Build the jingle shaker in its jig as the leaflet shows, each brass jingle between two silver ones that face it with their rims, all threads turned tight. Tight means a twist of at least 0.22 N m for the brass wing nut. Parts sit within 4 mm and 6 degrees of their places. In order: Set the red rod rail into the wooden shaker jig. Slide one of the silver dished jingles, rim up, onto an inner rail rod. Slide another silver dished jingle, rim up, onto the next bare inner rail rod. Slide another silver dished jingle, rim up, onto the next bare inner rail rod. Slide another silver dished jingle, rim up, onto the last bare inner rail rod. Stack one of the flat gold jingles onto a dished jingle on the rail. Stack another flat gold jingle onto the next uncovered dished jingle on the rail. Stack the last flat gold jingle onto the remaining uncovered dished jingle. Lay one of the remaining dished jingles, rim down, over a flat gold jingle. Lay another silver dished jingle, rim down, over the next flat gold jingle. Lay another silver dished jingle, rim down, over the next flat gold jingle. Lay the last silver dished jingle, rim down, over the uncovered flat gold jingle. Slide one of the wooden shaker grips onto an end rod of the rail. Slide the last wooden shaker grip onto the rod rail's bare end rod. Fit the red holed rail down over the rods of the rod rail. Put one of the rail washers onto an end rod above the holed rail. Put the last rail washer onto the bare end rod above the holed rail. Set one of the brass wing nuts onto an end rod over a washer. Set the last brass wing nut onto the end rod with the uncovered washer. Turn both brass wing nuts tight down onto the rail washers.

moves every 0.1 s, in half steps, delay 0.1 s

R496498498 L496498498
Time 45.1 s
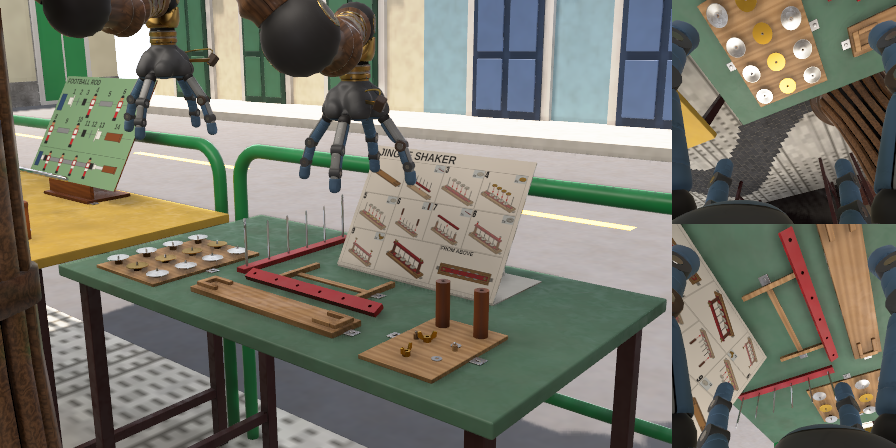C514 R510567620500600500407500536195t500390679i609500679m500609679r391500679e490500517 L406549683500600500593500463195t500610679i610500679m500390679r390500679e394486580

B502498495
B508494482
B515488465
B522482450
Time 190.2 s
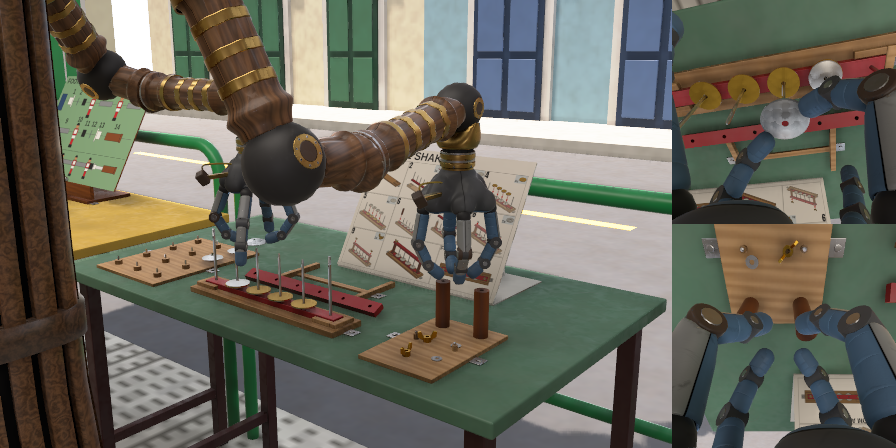C514 R553602573500600500494500600039t500470679i529500679m500529679r471500679e485540494 L460600615500600500401500512040t500532663i621500674m500472663r379500674e374519672

hold
L498500499
L498508499
L500516500
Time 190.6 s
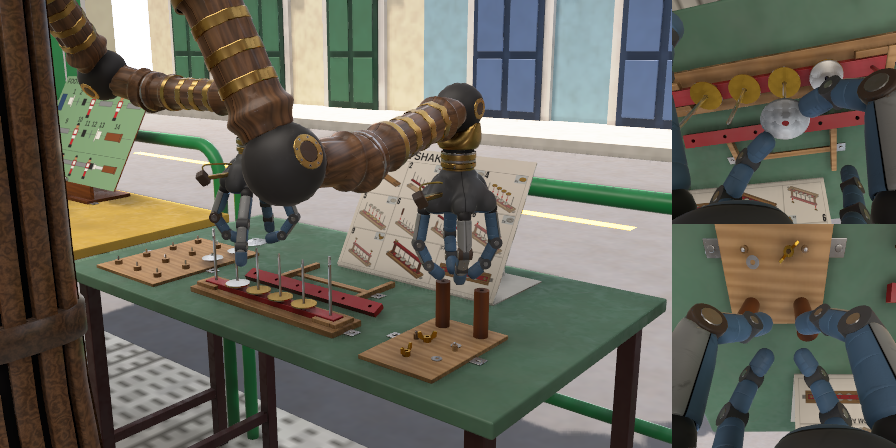C514 R553602573500600500495500600039t500470679i529500679m500529679r471500679e485540494 L461600615500600500401500512040t500532664i621500674m500473662r379500674e374519672

L500522500
L498528499
L498540499
L497554501
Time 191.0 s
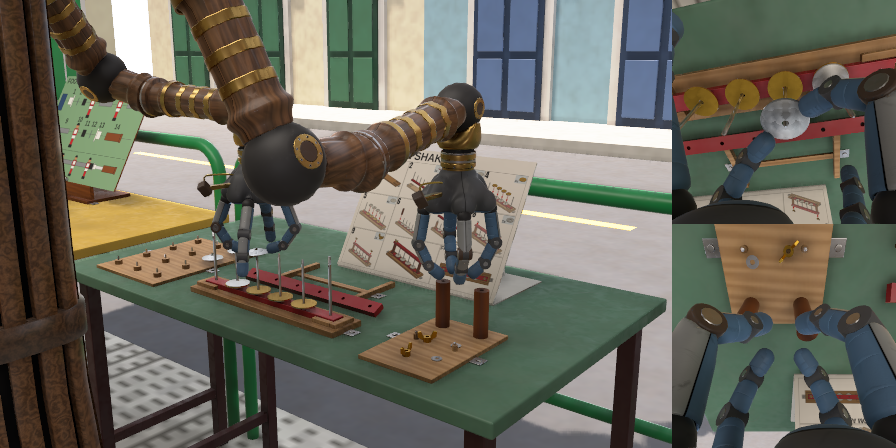C514 R553602573500600500494500600039t500470679i529500679m500529679r471500679e485540494 L461606615500600500401500512040t500532664i621500674m500473662r379500674e374521671

L497566501e503512486
L496568500e504512484
L497554501
L497536501
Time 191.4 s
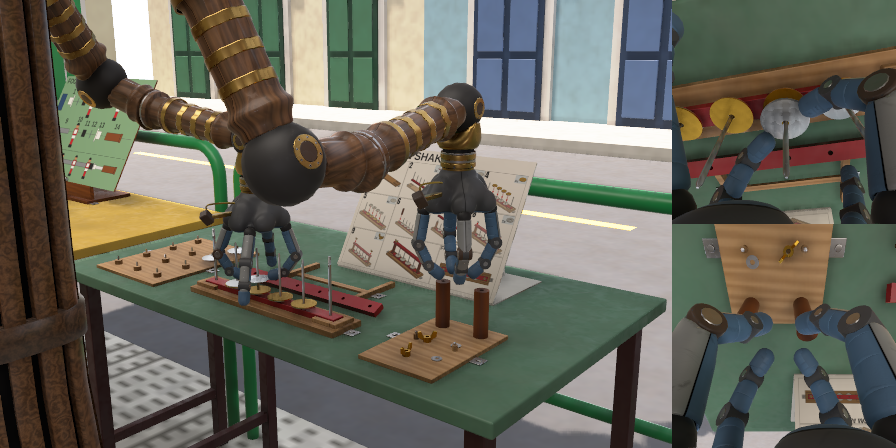C514 R553602573500600500495500600039t500470679i529500679m500529679r471500679e485541494 L461620615499600500401499512040t500532664i621500674m500473662r379500674e374524667

L496516500
hold
L498498499
hold
hold
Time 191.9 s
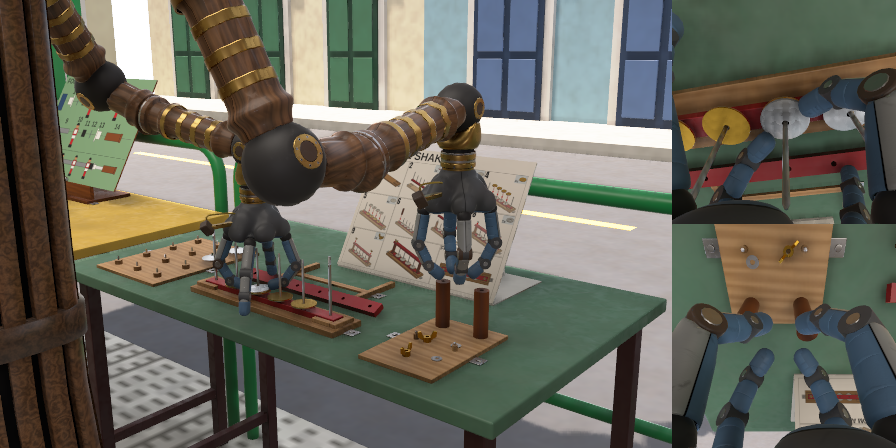C514 R553602573500600500494500600039t500470679i529500679m500529679r471500679e485540494 L461624615500600500401500512040t500532664i621500674m500473662r379500674e374525666

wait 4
Lt500499499m500503498
Lt500499500m500501500
Lt500501500m500499500
Lt500502500m500498500
Lt500503501m500497500
Lt500502500i502500499m500496500r498500499
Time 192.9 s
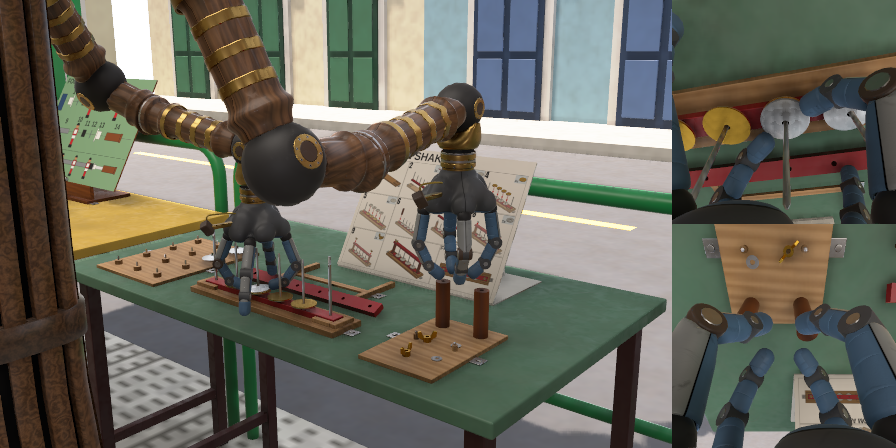C514 R553602573500600500494500600039t500470679i529500679m500529679r471500679e485540494 L461624615500600500401500512043t500534664i621500674m500472662r379500674e374525666

Lt500505506i512500493m500492506r488500493
Lt500503504i515500491m500493506r484500490
Li514500491r484500489
Lt500500501i511500492r487500491
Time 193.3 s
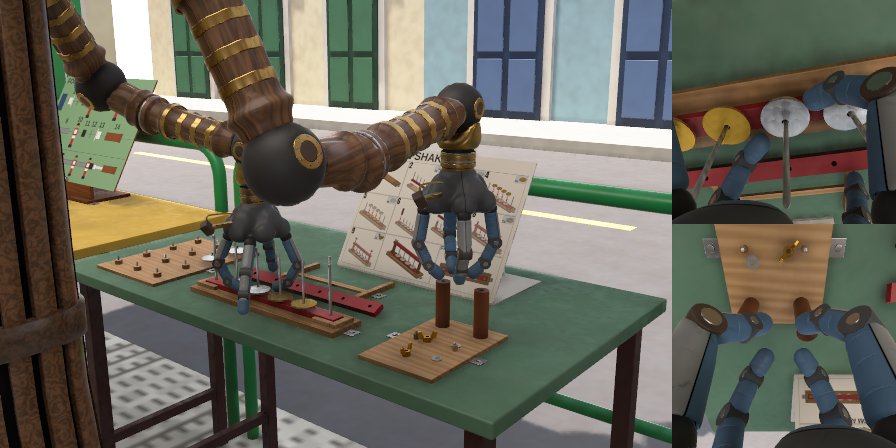C514 R553602573500600500494500600039t500470679i529500679m500529679r471500679e485540494 L461624615500600500401500512055t500538668i633500667m500464667r367500667e374525666

Lt500499500i509500493r491500493
Li507500495m500499500r495500496
Lt500500499i505500496r498500498
Lr496500496
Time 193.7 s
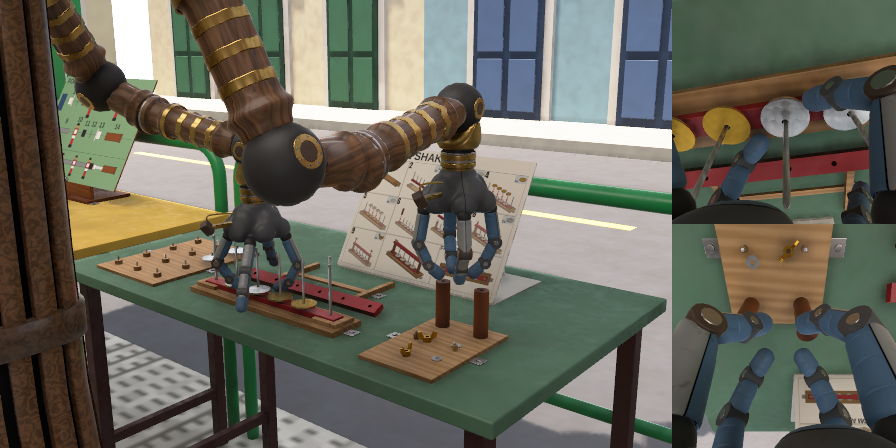C514 R553602573500600500494500600039t500470679i529500679m500529679r471500679e485540494 L461624615500600500401500512055t500537668i644500659m500463668r358500661e374525666

L498486499i501500499
L498464499r496500496
L497436501r495500496
L496414502
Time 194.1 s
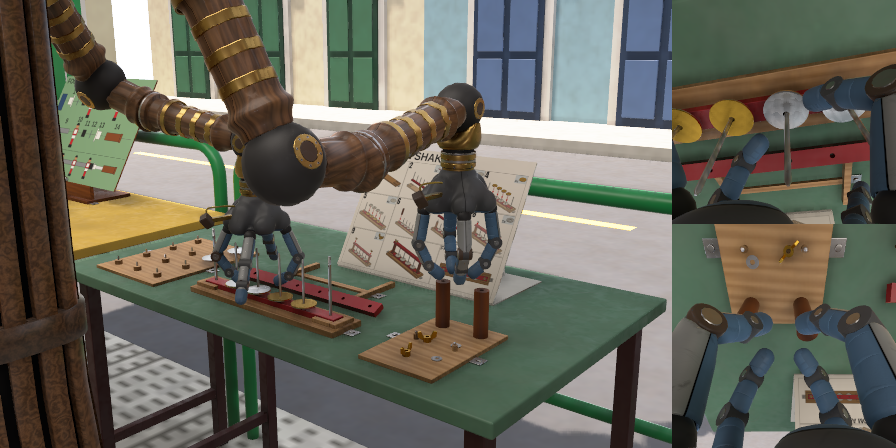C514 R553602573500600500494500600039t500470679i529500679m500529679r471500679e485540494 L461618615500600500401500512056t500538668i646500658m500462668r357500660e374524666

L491404511r497500497e499472534
L483404525e491466541
L475418548e472462544
L464444571e453462547
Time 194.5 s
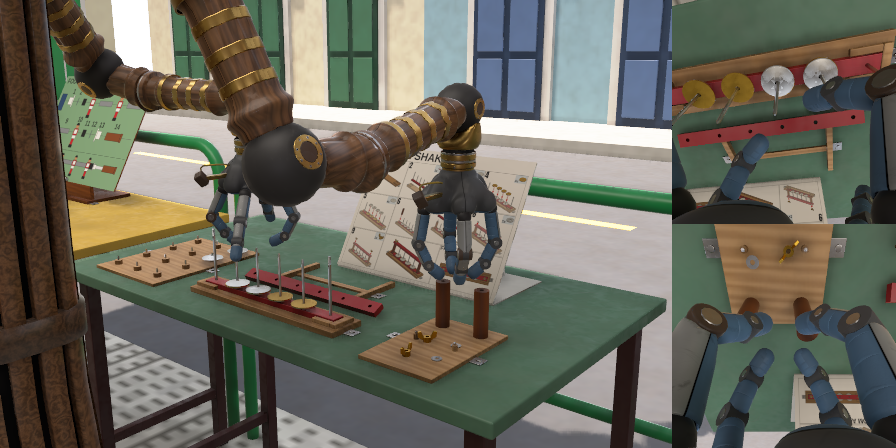C514 R553602573500600500495500600039t500470679i529500679m500529679r471500679e485541494 L459598619501600500401501512056t500538668i646500657m500462668r354500657e372519674

L455470587
L451488594499502502500
L450496596
L453498595
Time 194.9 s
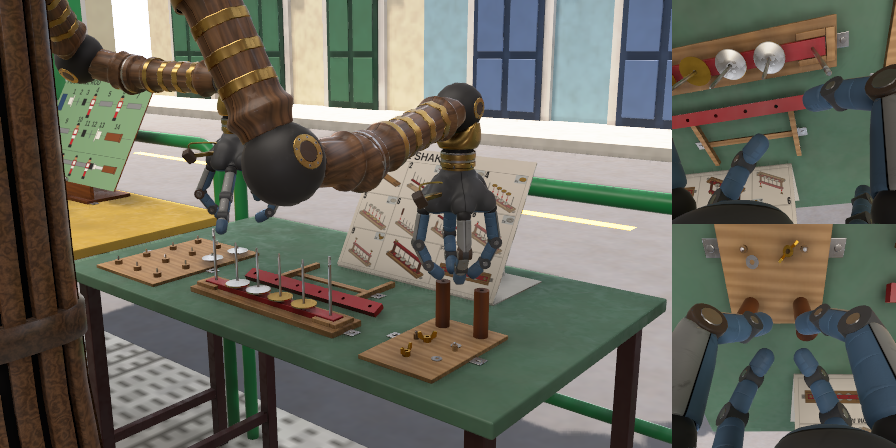C514 R553602573500600500494500600039t500470679i529500679m500529679r471500679e485541494 L450592638501600500401501513056t500538668i646500657m500462668r354500657e358511683

L453498595
L451500594502502501500e441458526
L453502595
L454506593
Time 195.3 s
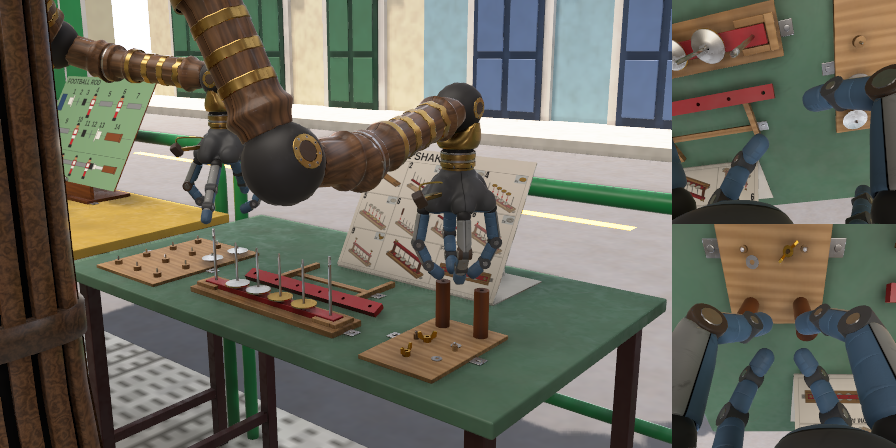C514 R553602573500600500495500600039t500470679i529500679m500529679r471500679e485540494 L439592659500600500401500514056t500538668i646500657m500462668r354500657e343503689

L455522587
L458544577500502500500
L466564568
L474578554
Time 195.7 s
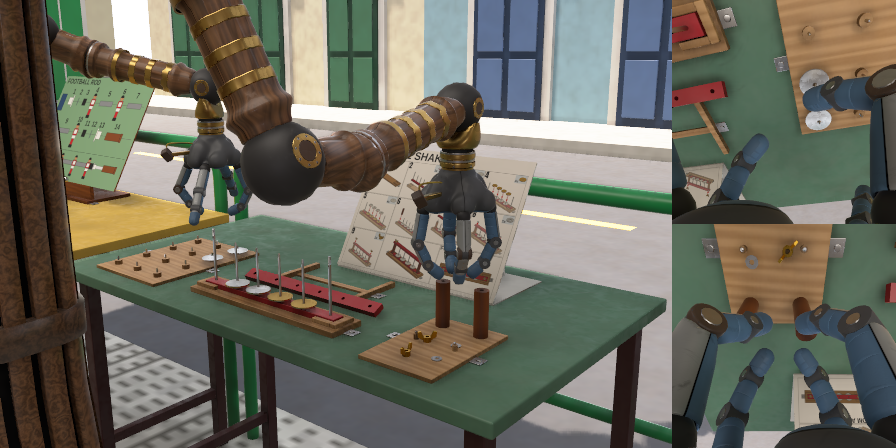C514 R552602573500600500494500600039t500470679i529500679m500529679r471500679e485540494 L430600677500600500401500515056t500538668i646500657m500462668r354500657e332498690

L480588539e505522487
L483592530
L486578520
L492556509
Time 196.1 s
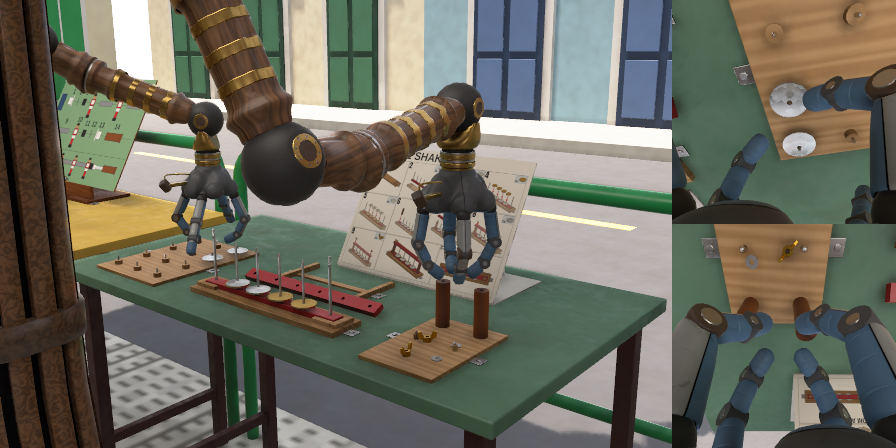C514 R553602573500600500495500600039t500470679i529500679m500529679r471500679e485540494 L426619686500600499401500515056t500538668i646500658m500462668r354500657e331502687

L497538501
L499528497
L499520497
hold
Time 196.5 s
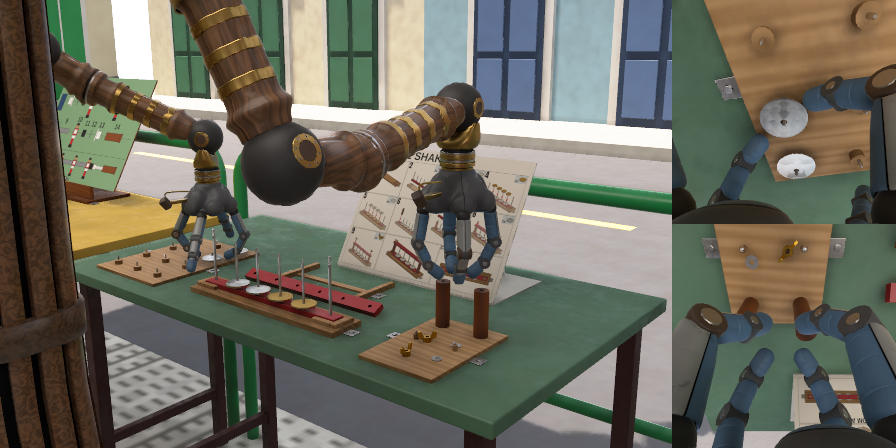C514 R552602573500600500494500600039t500470679i529500679m500529679r471500679e485540494 L425628687500600500401500515056t500538668i646500658m500462668r354500657e333507684

hold
L498500499
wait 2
Lt500498498m500503496
Lt500495495m500505495
Lm500505496
Lm500505498
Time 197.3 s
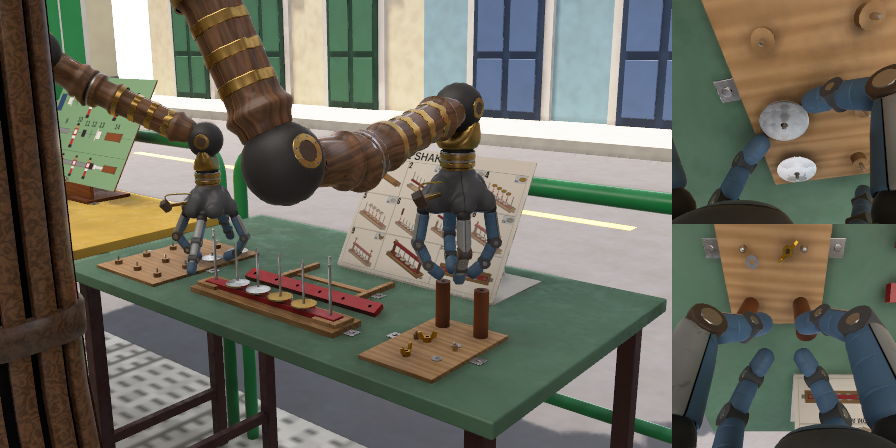C514 R553602573500600500494500600039t500470679i529500679m500529679r471500679e485540494 L425628687500600500401500515050t500535665i646500658m500465665r354500657e334507684

Lt500498499m500504499
Lm500504500
Lt500498500m501500500
Lt500501501m500502499r501500501
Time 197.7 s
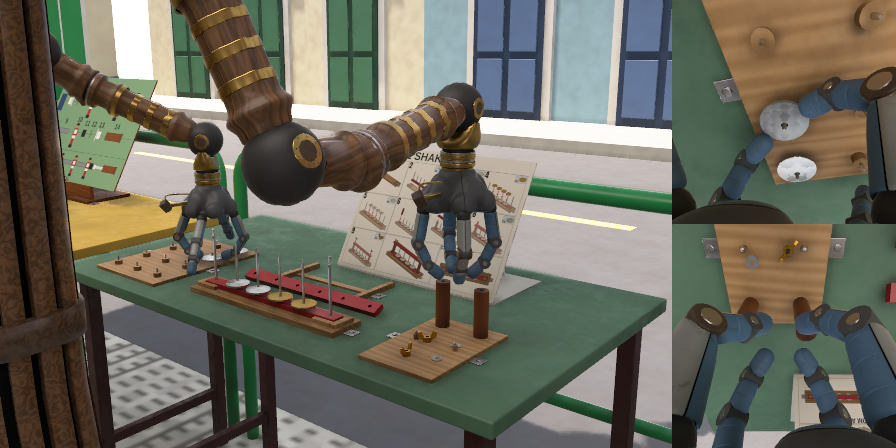C514 R553602573500600500494500600039t500470679i529500679m500529679r471500679e485540494 L425628687500600500401500515043t500532663i646500658m500470663r354500657e334507684

Lt500499500i494500505m500505497r507500506
Li492500506
L498496499t500497498i492500506m500506498r508500506
L498486499i492500506m500505499r508500506
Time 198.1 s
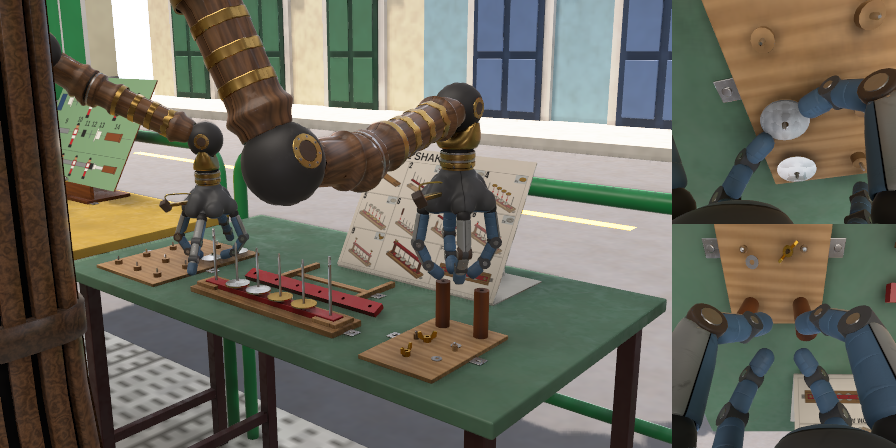C514 R553602573500600500494500600039t500470679i529500679m500529679r471500679e485540494 L425628687500600500401500515041t500532663i641500661m500472662r358500661e334507684

L499470497i492500505r508500506
L501452494i492500505r508500505
L504436489i493500505r508500505e495472520
L512418475i495500503r508500505
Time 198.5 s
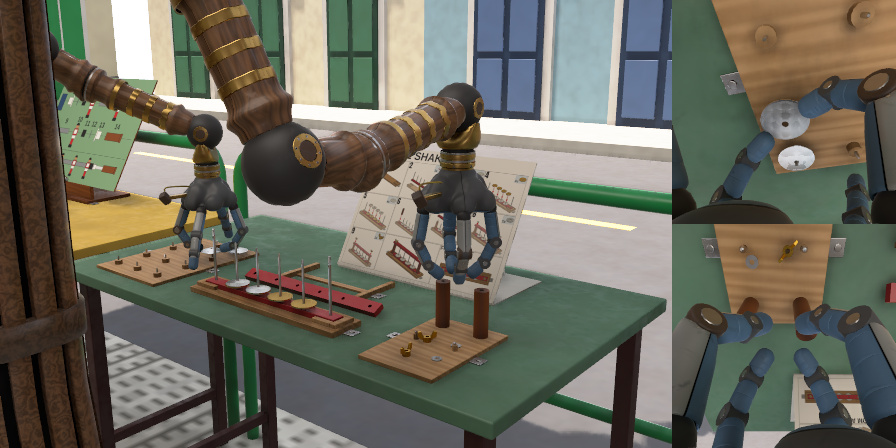C514 R553602573500600500494500600039t500470679i529500679m500529679r471500679e485540494 L425622686500600500401500515040t500532663i631500668m500472663r368500668e332505685

L520406461i494500504r508500504
L528408447i493500504r506500503
L534416436
L542432423
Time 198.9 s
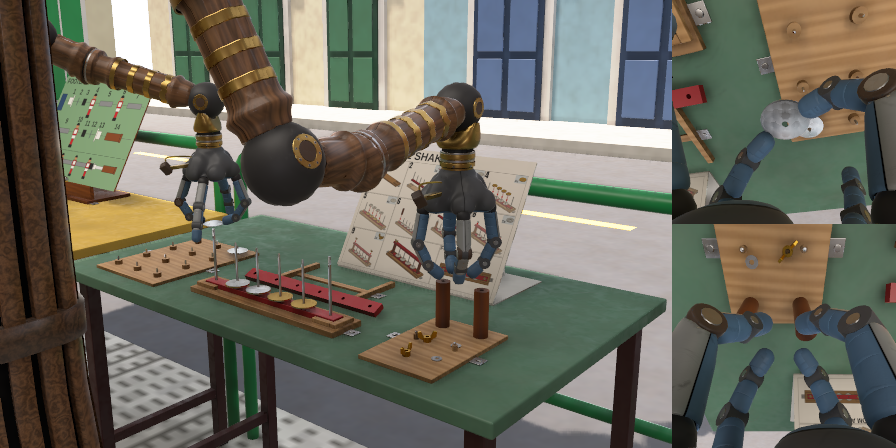C514 R552602573500600500495500600039t500470679i529500679m500529679r471500679e485541494 L430603679501600501401500515040t500532663i624500673m500472663r378500674e331499689

L548452412499498502500e560510504
L552474405e572520495
L554490402e575532485
L554496402e576536479
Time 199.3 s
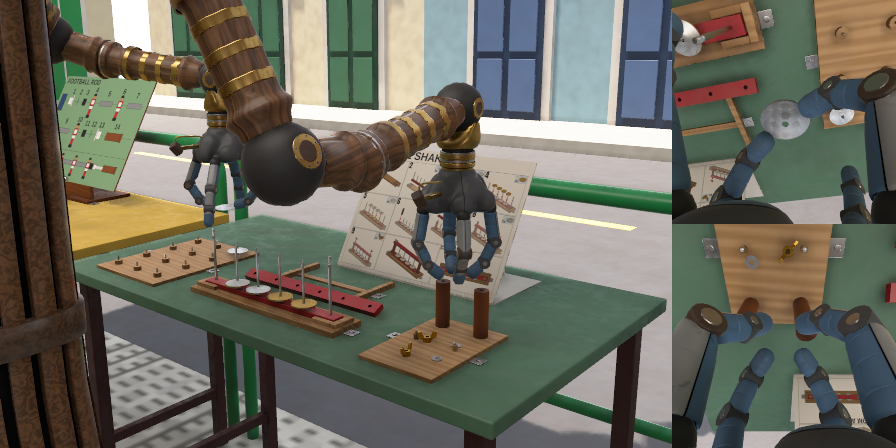C514 R553602573500600500495500600039t500470679i529500679m500529679r471500679e485540494 L440592661500600500401500514040t500532663i621500674m500472663r379500674e342501690

L552498401e577538475
L552498401498498499500e578536468
L552500401e580534465
L551500402e582532462
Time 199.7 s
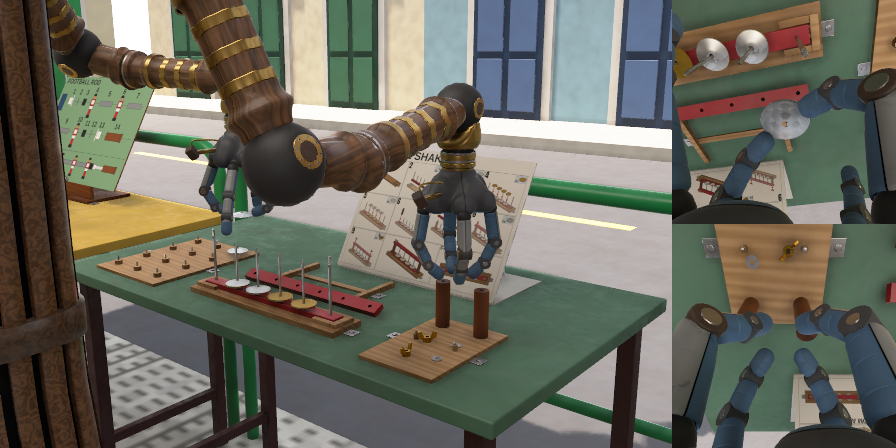C514 R553602573500600500494500600039t500470679i529500679m500529679r471500679e485541494 L452592640499600500401500513040t500532663i621500674m500472663r379500674e359509684

L551500402501500498500e582530457
L551498402e581528452
L550502404499498497500e577524450
L542512418
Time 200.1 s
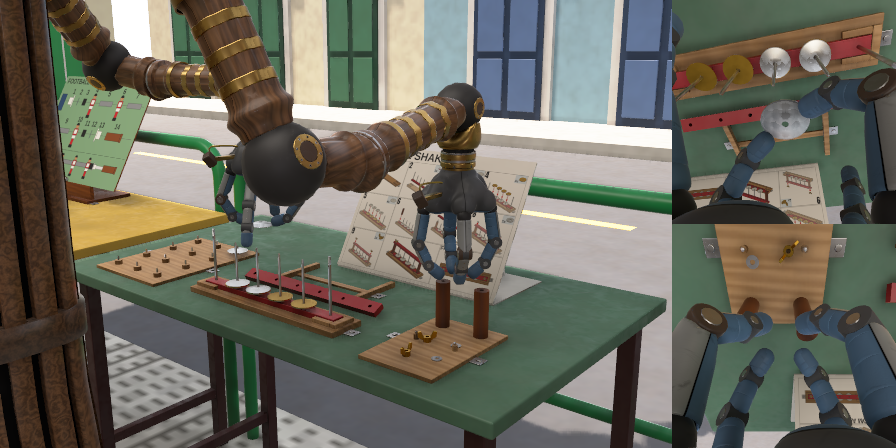C514 R553602573500600500495500600039t500470679i529500679m500529679r471500679e485540494 L464592619499600500401499513040t500532663i621500674m500472663r379500674e378516675

L533524438
L518530464
L502528488
L496516500
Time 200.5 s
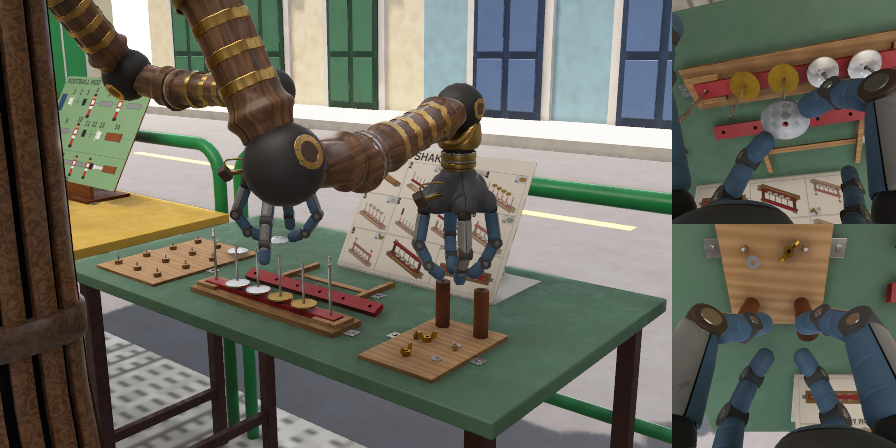C514 R553602573500600500494500600039t500470679i529500679m500529679r471500679e485541494 L472597605499600500401499512040t500532663i621500674m500472663r379500674e389520666

hold
L499500502
L498500499500500500500
L498500499
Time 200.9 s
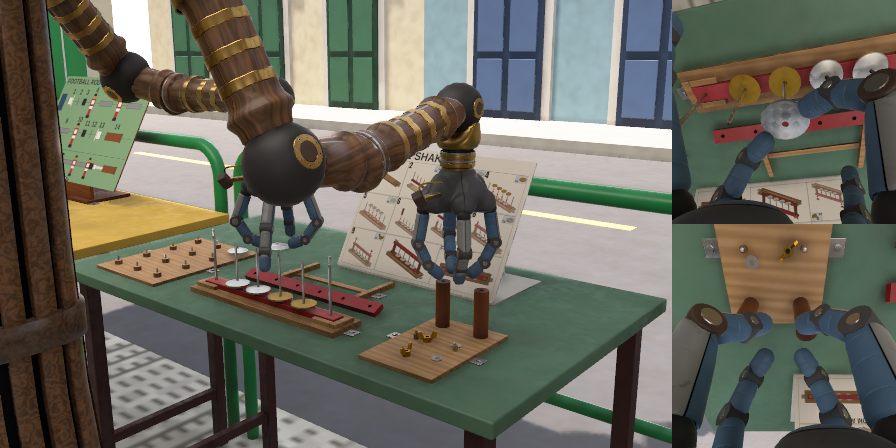C514 R553602573500600500494500600039t500470679i529500679m500529679r471500679e485541494 L472599605500600500401500512040t500532663i621500674m500472663r379500674e388521665

L497508501
L499516502
L497522501
L498526499
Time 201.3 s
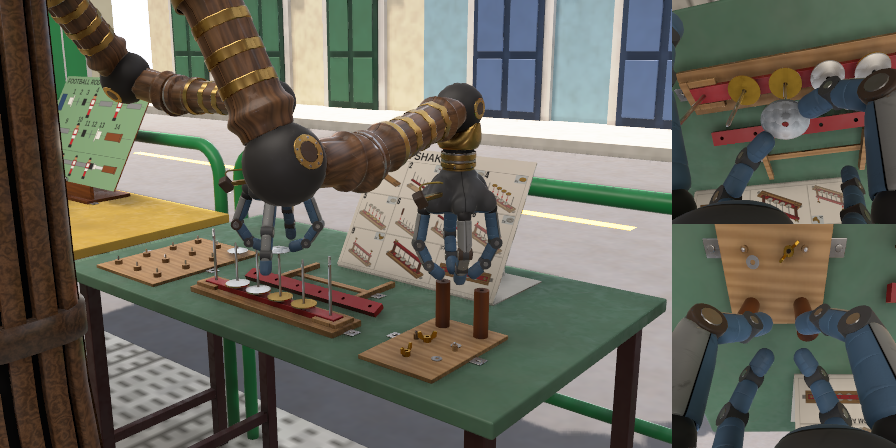C514 R553602573500600500495500600039t500470679i529500679m500529679r471500679e485541494 L473601605500600500401500512040t500532663i621500674m500472663r379500674e388521665

L498540499
L498554499e502508488
L496566500e502510485
L497570501e499514481
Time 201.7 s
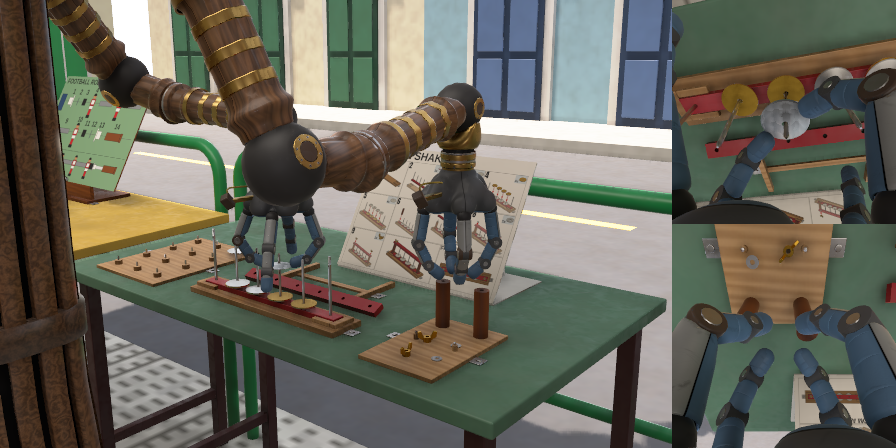C514 R553602573500600500494500600039t500470679i529500679m500529679r471500679e485540494 L473610604500600500401500512040t500532663i621500674m500472663r379500674e388523662

L497556501
L496534500
L496516500
hold
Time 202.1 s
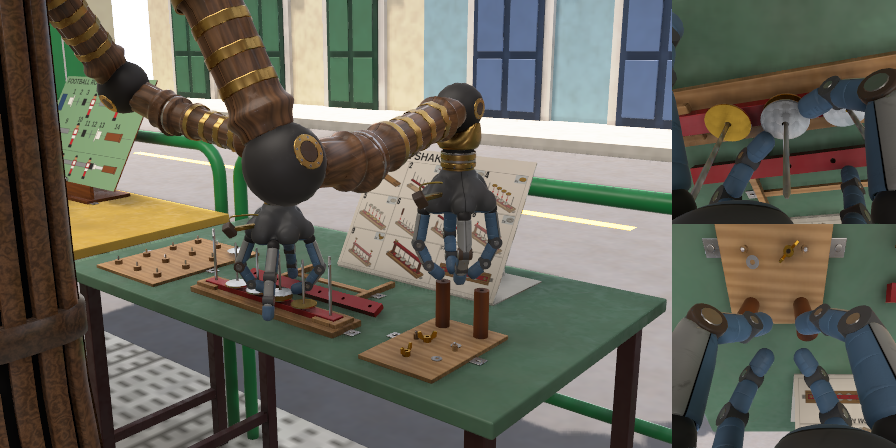C514 R553602573500600500494500600039t500470679i529500679m500529679r471500679e485540494 L473623604500600500401500512040t500532663i621500674m500472663r379500674e388526659

Lm499505497
hold
Lm499504498
Lt500499499m500501499
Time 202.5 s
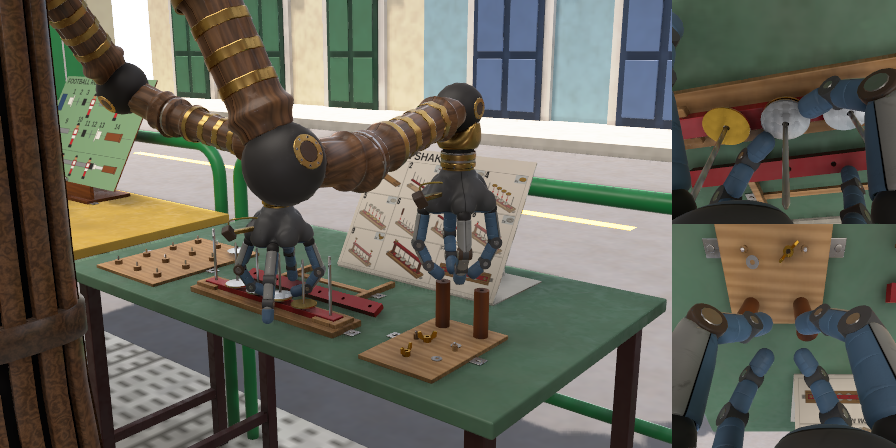C514 R553602573500600500494500600039t500470679i529500679m500529679r471500679e485540494 L473623604500600500401500512040t500532663i621500674m500472663r379500674e387526659

Lt500501500m501499500
Lt500502500m501498500
Lt500503501m500497500
Lt500503502m500497500
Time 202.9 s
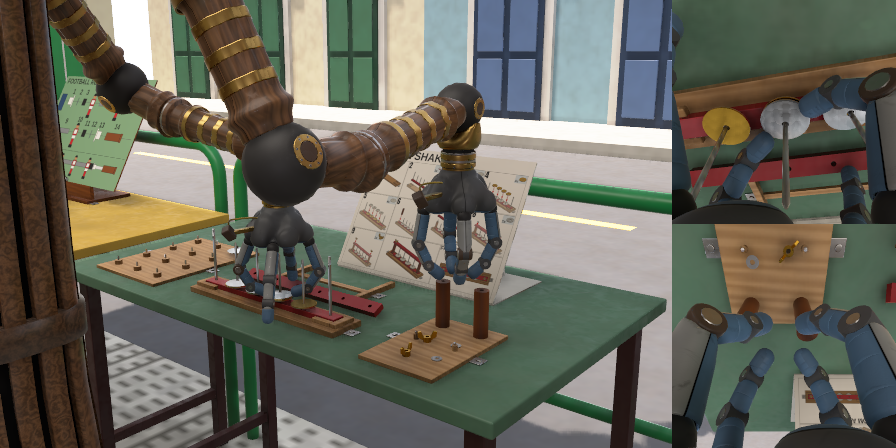C514 R553602573500600500494500600039t500470679i529500679m500529679r471500679e485540494 L473623604500600500401500512043t500533663i621500674m500471663r379500674e387526659

Lt500504506i508500496m500492505r492500496
Lt500503504i515500491r484500490
Lt500501501i516500489r482500488
Li515500489r486500490
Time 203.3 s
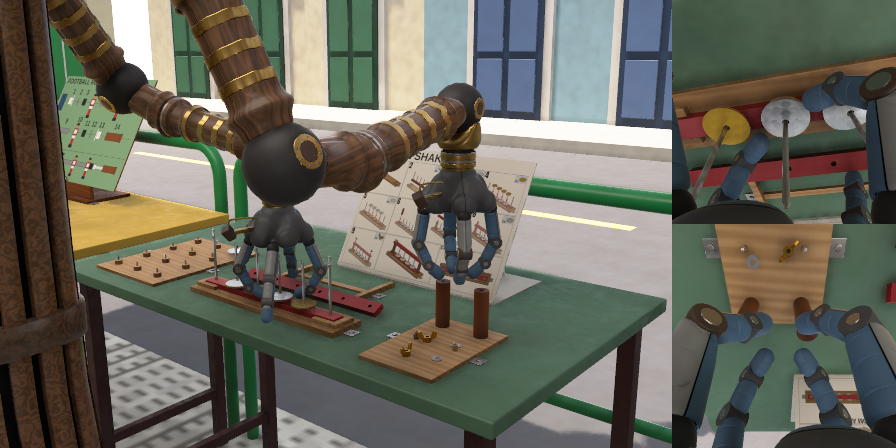C514 R553602573500600500494500600039t500470679i529500679m500529679r471500679e485540494 L473623604500600500401500512054t500537668i631500669m500464667r368500668e387526659

Li511500492r491500493
Li507500494r494500495
hold
Lt500501501
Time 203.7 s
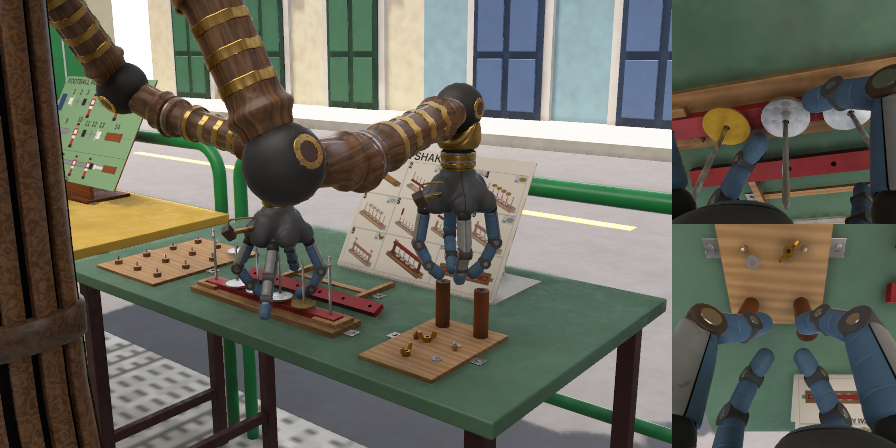C514 R553602573500600500494500600039t500470679i529500679m500529679r471500679e485540494 L473623604500600500401500512054t500537667i644500659m500463668r356500659e387526659

L498496499i502500499
L498476499
L497450501t500500501
L496422502e504480525
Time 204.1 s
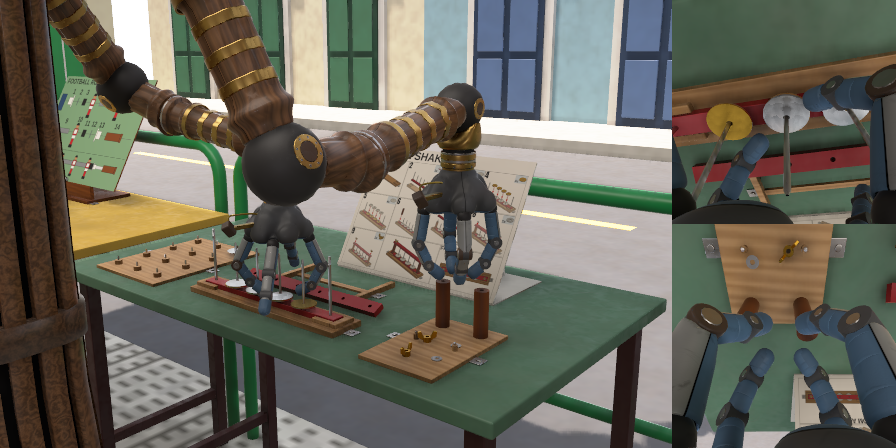C514 R553602573500600500494500600039t500470679i529500679m500529679r471500679e485540494 L473620604500600500401500512055t500538668i647500657m500463668r355500658e387526659

L497404505e507474532
L491400520e498472536
L483408541500498500500e485472542
L474434566499496502500e467472546
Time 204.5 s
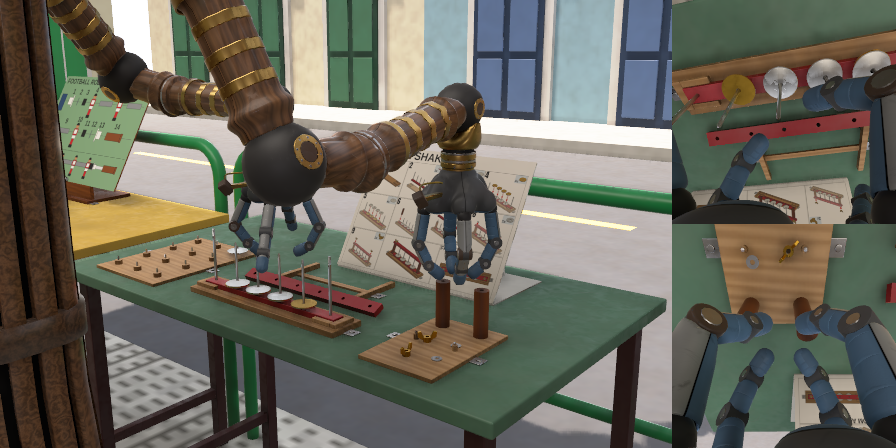C514 R553602573500600500494500600039t500470679i529500679m500529679r471500679e485541494 L472600607501600500401501512055t500538668i646500657m500463668r355500658e387521666

L467460587501494503500e453474547
L462480598e442474545
L461494600500496500500e438476540
L463498601500494500500e438476536
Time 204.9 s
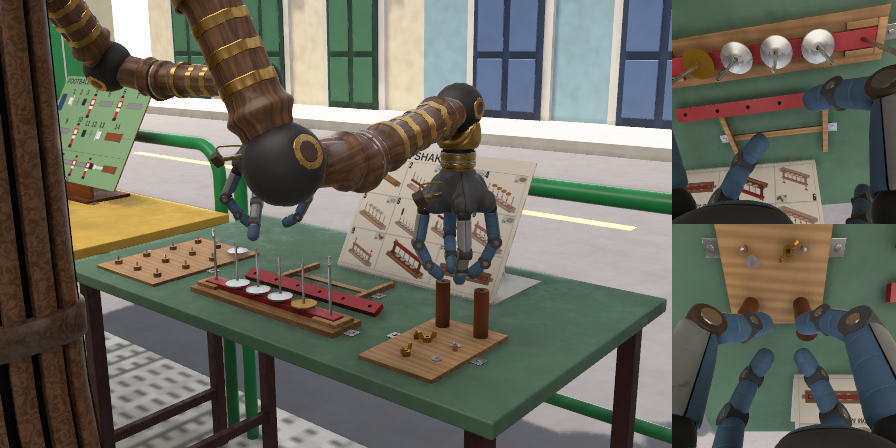C514 R553602573500600500494500600039t500470679i529500679m500529679r471500679e485541494 L465592626500600500400500508055t500538668i646500657m500463668r355500658e376515676

L464502599499494502500e443478532
L464508599499494502500e445478528
L464514599502494501500
L464522599502494501500
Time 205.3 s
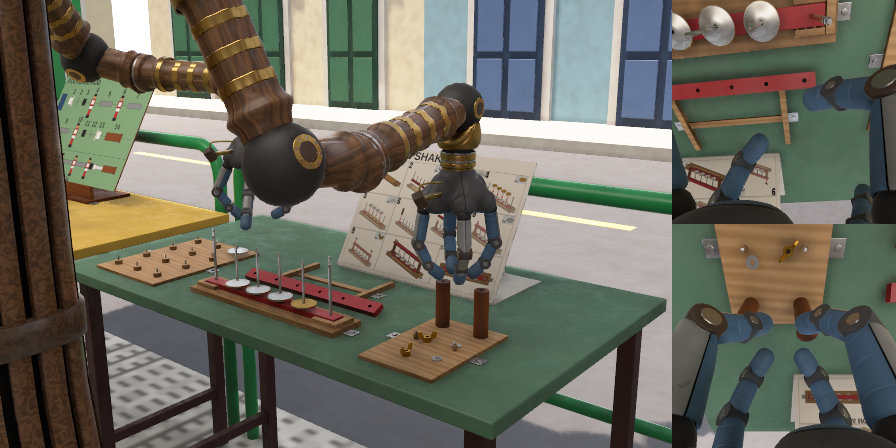C514 R553602573500600500495500600039t500470679i529500679m500529679r471500679e485541494 L457594648500600500400500504055t500538668i646500657m500463668r355500658e361510683

L464530595500496500500
L465538593500496500500
L466544591502494501500e468490507
L466546589503494499500e474492506
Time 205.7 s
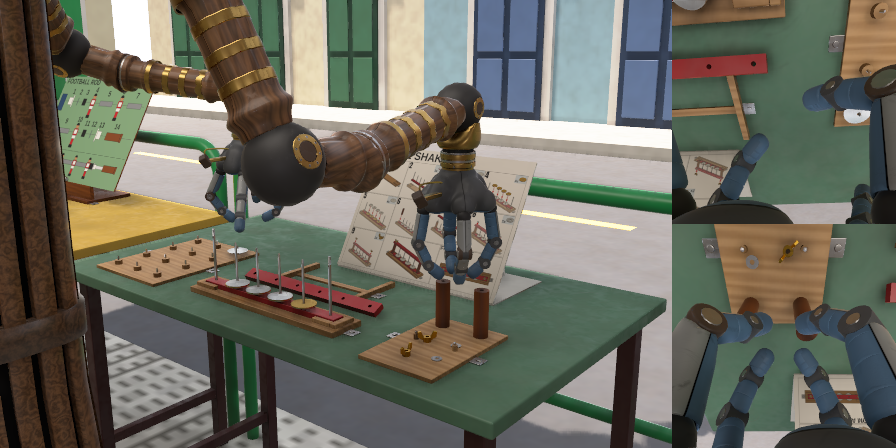C514 R553602573500600500494500600039t500470679i529500679m500529679r471500679e485541494 L450601669500600499400500500055t500538668i646500657m500463668r355500658e350508686

L467546587501496498500e476496502
L467546587500496500500e484498500
L468546588502494501500e492500498
L471550580e498504496
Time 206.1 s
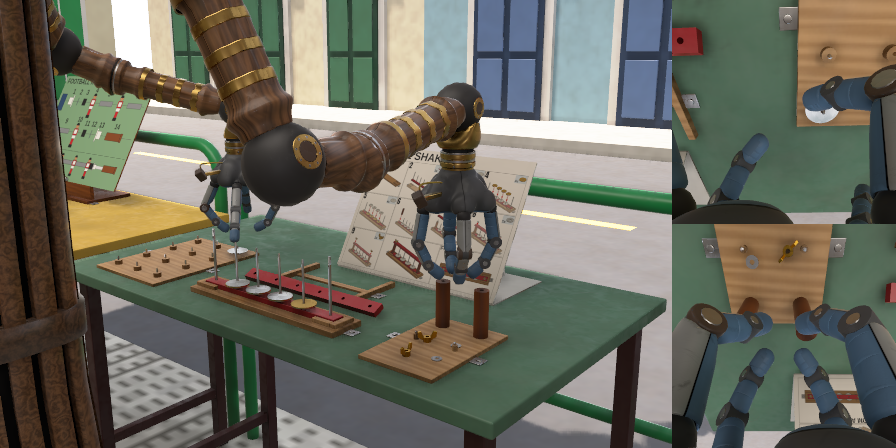C514 R553602573500600500494500600039t500470679i529500679m500529679r471500679e485541494 L443612689500600499400500497055t500538668i646500657m500463668r355500658e345506686

L476556567501496498500e504510493
L483550541
L493540517
L499532502
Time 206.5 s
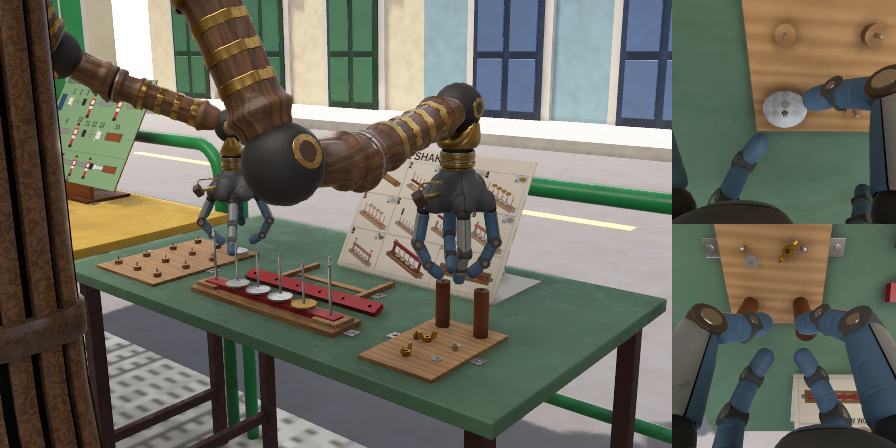C514 R553602574500600500494500600039t500470679i529500679m500529679r471500679e485541494 L438624701500600499400500494055t500538668i646500657m500463668r355500658e345508685

L499526497
L499514497
hold
L498500499
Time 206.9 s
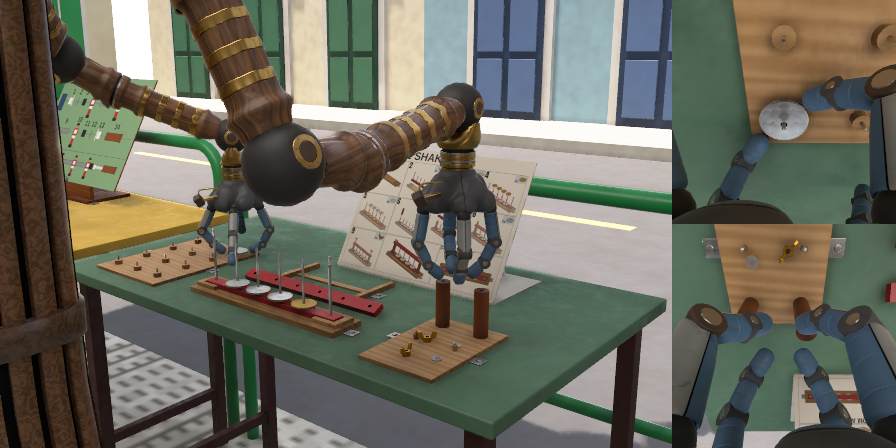C514 R553602573500600500494500600039t500470679i529500679m500529679r471500679e485541494 L438628701500600500400500494055t500538668i646500657m500463668r355500658e347511683

hold
Lt500498498m500503496
Lt500495495m500505495
hold
Lm500504498
Lm500505499
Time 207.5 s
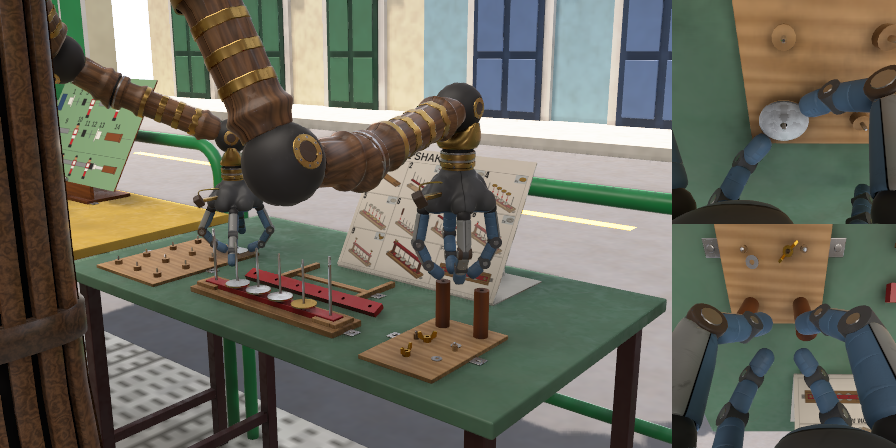C514 R553602573500600500494500600039t500470679i529500679m500529679r471500679e485541494 L438628702500600500400500494046t500533663i646500657m500467663r355500658e347511683

Lt500499500
Lt500498500m500503500
Lt500502501m500500501
Lt500500499i499500501m500503498r501500501
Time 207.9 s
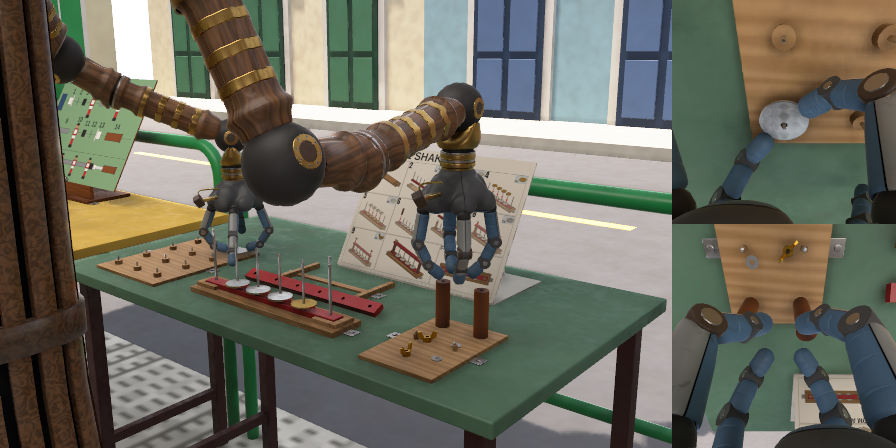C514 R553602573500600500494500600039t500470679i529500679m500529679r471500679e485541494 L438628701500600500400500494041t500532663i646500657m500471663r355500658e346511683

Lt500499499i494500505m500505497r507500506
L498496499i492500507
L498486499t500498498i492500506r508500506
L499470497i492500506r508500506
